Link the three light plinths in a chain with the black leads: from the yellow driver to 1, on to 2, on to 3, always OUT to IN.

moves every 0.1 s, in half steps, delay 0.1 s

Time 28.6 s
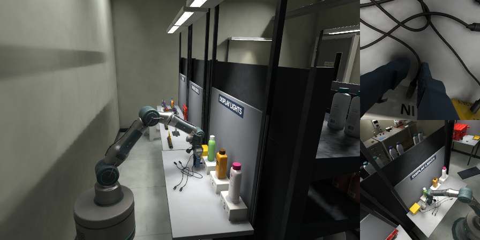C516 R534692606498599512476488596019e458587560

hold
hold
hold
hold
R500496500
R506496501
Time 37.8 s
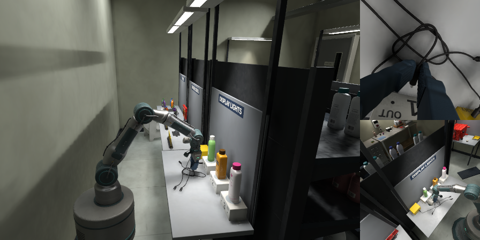C516 R529688586495598518476481595010e452579548

R544504494498516498500
R526498501
R508498501
hold
hold
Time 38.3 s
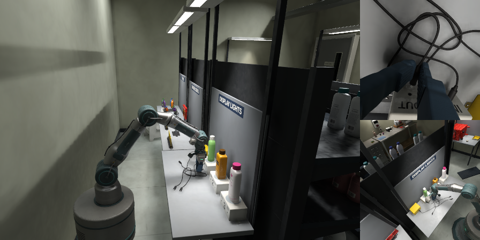C516 R537690585498598517486483598010e457583548

R506496501
R517494504
R519496504
R514498502
R512496500
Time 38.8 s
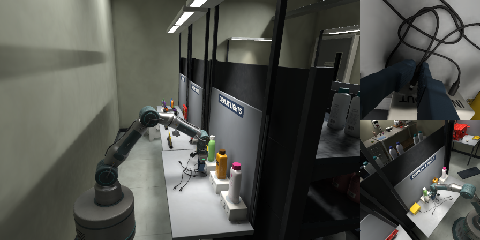C516 R540689585498598517486483598010e459584549

R512496502
R508496501
R506496501
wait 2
R500496500
R498496500500500498510
hold
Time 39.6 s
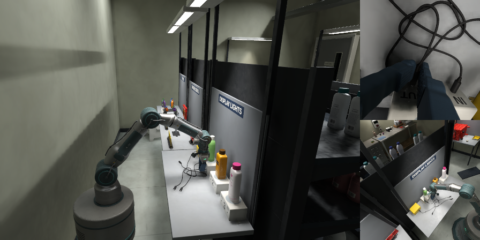C516 R542689586497598517486483598009e461586549

hold
R496496499
R492498497
R477506495502490498500
R463514493501480496500
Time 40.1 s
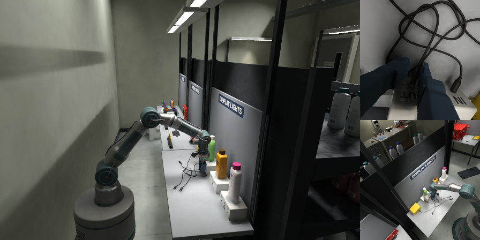C516 R542689586498599517486483598020e461585549

R469510492499484496500
R487502494
hold
R498500498500500502500
hold
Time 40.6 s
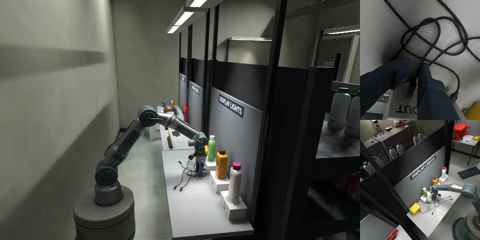C516 R537692584498599517476483596020e458583548

R498498500500500500480
R498496500
hold
hold
hold
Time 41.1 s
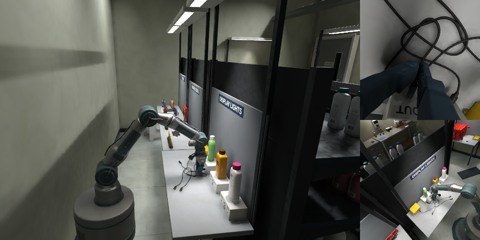C516 R537692584498598517476483596005e458583548

hold
R500496500
R508496501
R514496502
R521496503
R523496503
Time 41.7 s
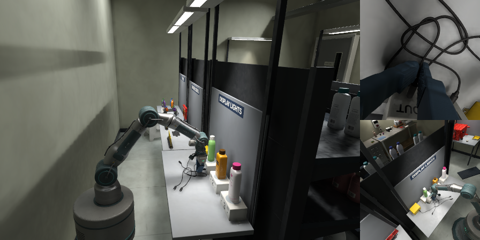C516 R538692584497598517476483596005e459584549

hold
hold
R510494501
R504494499
R500494498
R496494499
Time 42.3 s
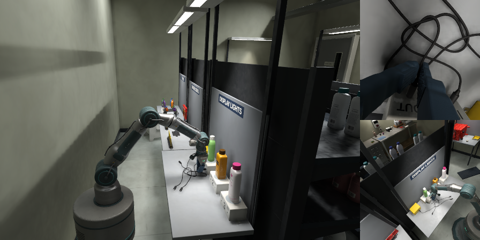C516 R539692584496598517477483596005e460585549

R494494497
hold
hold
hold
R494494499500500500513
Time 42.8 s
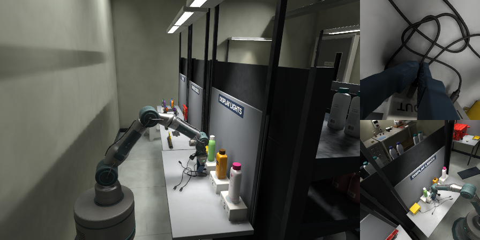C516 R539692584498598517476483596005e459584549

hold
hold
hold
R498486498
R498464496
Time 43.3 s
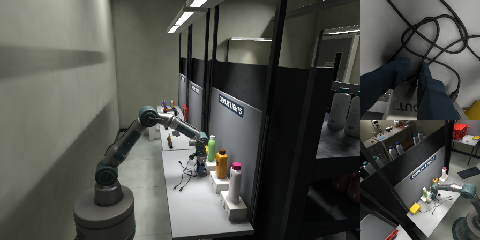C516 R538691584497598517476483596019e459584548

R492444499500494500500
R481438509502482500500
R471450526504466501500
R463472545504450501500
R459488560504442503500
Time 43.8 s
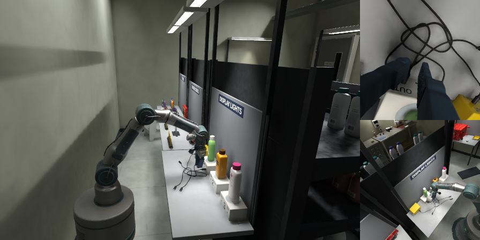C516 R535680586495598518464481592019e454580548

R458492562505438505500
R458492562505438505500
R457492560505438505500
R457490560503438508500
R459490558503438508500
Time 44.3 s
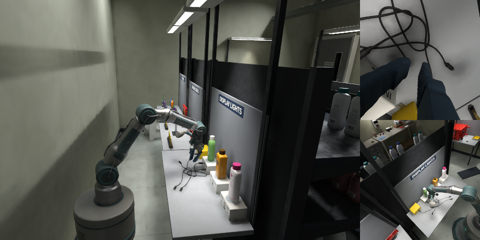C516 R525678602482597516422476558019e454582555

R461492555501440508500
R462492551501440508500
R465494545501438508500
R471494538501438506500
R476496531499440506500
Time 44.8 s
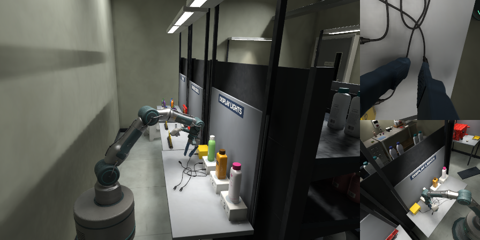C516 R515676616470595503405470508019e457588566

R481496525497440506500
R484504516497448506500
R483514508499462504500
R484516502500478502500
R490508499500490500500
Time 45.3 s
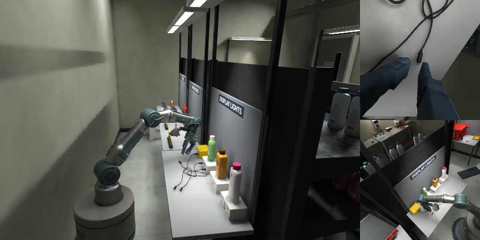C516 R511677621467593486414464463019e458594575

hold
hold
R490520487500500500500
R481542474500498500500
R474556469
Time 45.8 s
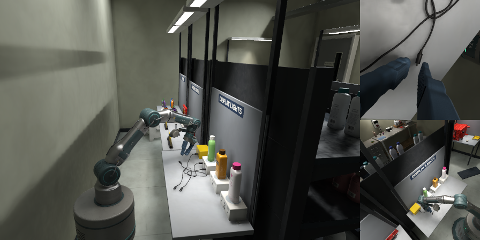C516 R509680621468593485416464459019e457593575

R474552471500498500500
R481546480
R489536489500498500495
R494524497
R496514499
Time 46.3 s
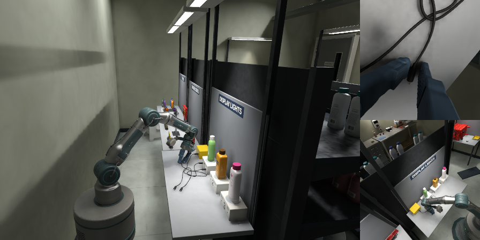C516 R504694615468593484417464458017e457592573

hold
R496506499500500500487
hold
hold
hold
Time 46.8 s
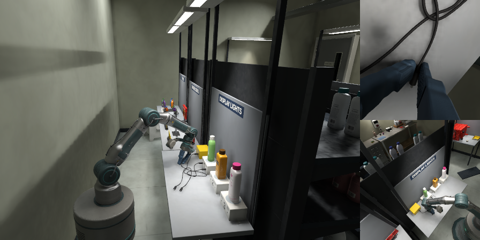C516 R505695615469594484417465457010e457592574

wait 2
R496494499
R498480496500502500500
R501458490500508500500
R507444477502518498500
R520448451501536494500
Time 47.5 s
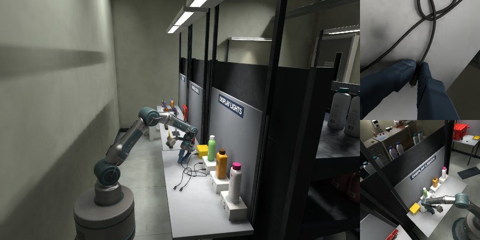C516 R505691614468593485416464459010e456591572

R533462427503552492500
R539480414503560492500
R541492412501562492500
R541500412499564490500
R541504412496564488500
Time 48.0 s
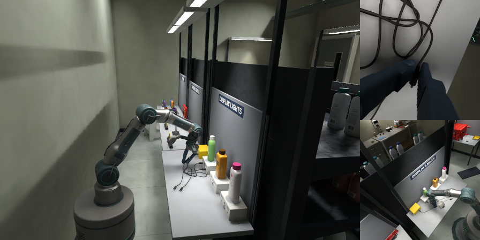C516 R513684596470596501404470500010e454583557

R539506410496562488500
R539506410497562490500
R539506412495562491500
R540504416493562491500
R535506425491562491500
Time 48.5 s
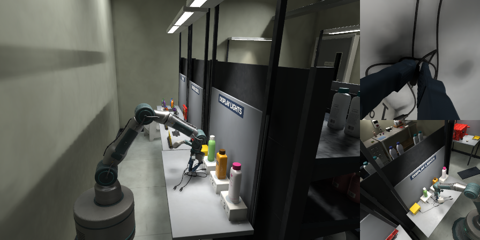C516 R525686573483598512418479554010e453579544

R530506434491562491500
R523508445491562493500
R520508455491562495500
R521508463491558495500
R524506471491552495500
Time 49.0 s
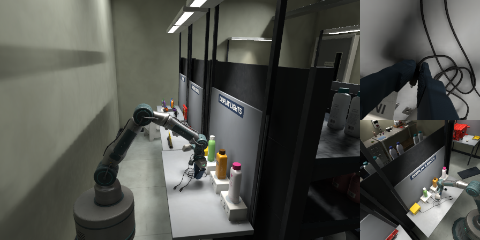C516 R532688558494599511455488589010e453579538

R534504484494534497500
R540500495498516498500
R526500501
R508496501500502498500
R498496500
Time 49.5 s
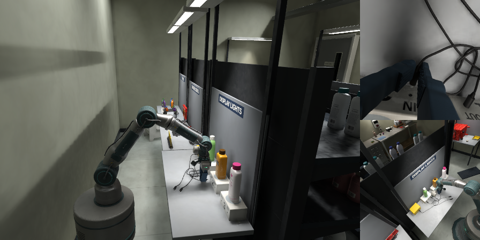C516 R542690553499600507486493599010e458582538

hold
hold
R504496503
R513496506
R517496506
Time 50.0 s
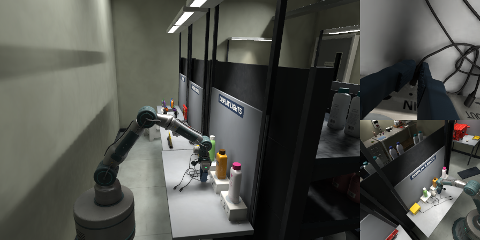C516 R542690553500600507486493599010e458582538

R517496504
R514496502
R512496502
R508496501
hold
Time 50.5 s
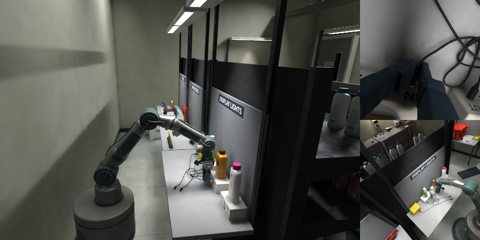C516 R546690555499600507486493599010e461584539

R502496500
hold
hold
R500496500
R498496500500500500510
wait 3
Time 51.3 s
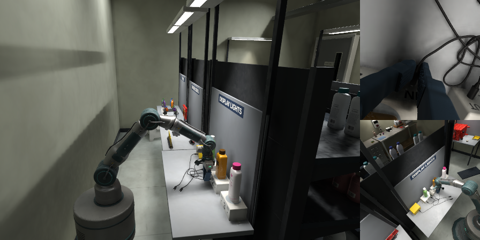C516 R547690555498600507486493599012e462585539

R496498499
R485502496500494498500
R473506495500486498500
R469506494500484498500
R477508493500488500500
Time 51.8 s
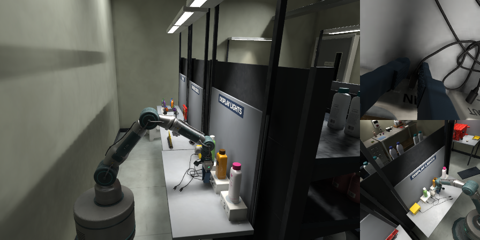C516 R545691554499600507482493598020e460583539

R487506494500494500500
R493502495
R496498497
hold
R496498499500500500481
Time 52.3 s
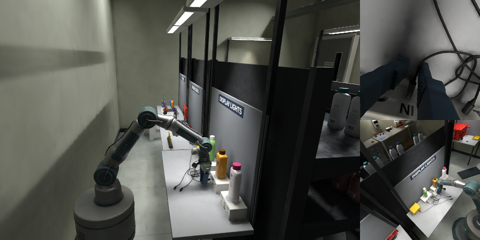C516 R542692553499600507476493597020e459582538

hold
hold
hold
hold
hold
